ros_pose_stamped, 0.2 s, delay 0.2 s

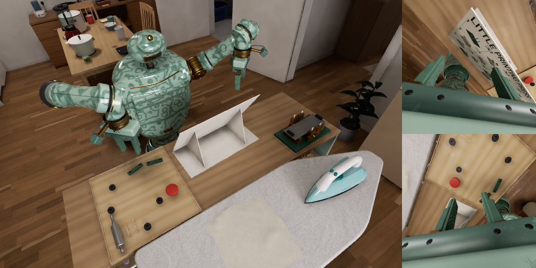R 528 -239 328, 0 0 -100, -70 -71 0, 46. L 412 298 333, -1 0 -100, 64 -77 0, 88. Base. Camera 1087 -240 889, -63 30 -72, 49 87 -6
right_pose: {position: {x: 0.5278, y: -0.2388, z: 0.3285}, orientation: {x: 0.926, y: -0.378, z: -0.001, w: 0.001}}
right_gripper: {position: 0.0458}
left_pose: {position: {x: 0.4123, y: 0.2978, z: 0.3328}, orientation: {x: -0.940, y: -0.341, z: 0.005, w: 0.000}}
left_gripper: {position: 0.0879}
base: {forward: 0.0000, left: 0.0000, turn_left: 0.000}

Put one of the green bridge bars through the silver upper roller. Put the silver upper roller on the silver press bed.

right_pose: {position: {x: 0.5276, y: -0.2369, z: 0.3291}, orientation: {x: 0.926, y: -0.378, z: -0.001, w: 0.002}}
left_pose: {position: {x: 0.4120, y: 0.2996, z: 0.3325}, orientation: {x: -0.940, y: -0.341, z: 0.005, w: -0.001}}
base: {forward: -0.0027, left: -0.0304, turn_left: 0.000}
